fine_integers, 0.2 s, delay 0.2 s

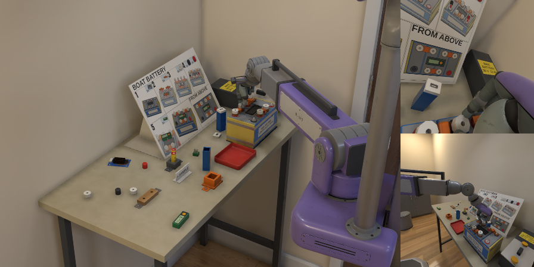R 563 -486 135, 1 0 -100, 66 -75 0, 2, tips 15 31 122, 15 65 123, 7 32 73, -8 28 67, -17 30 58. Base. Camera -220 1504 1245, 37 -78 -50, -90 -44 0
56346,-48559,13500,-29388,-11092,-135,232,1485,3079,12173,1537,6469,12255,702,3153,7284,-796,2780,6692,-1684,2995,5827,0,0,0

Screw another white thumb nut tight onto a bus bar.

56372,-48568,13526,-31320,3496,3,0,1855,4394,11747,1660,5438,12046,698,3277,7004,-796,2798,6323,-1599,3140,5660,-20,11,1
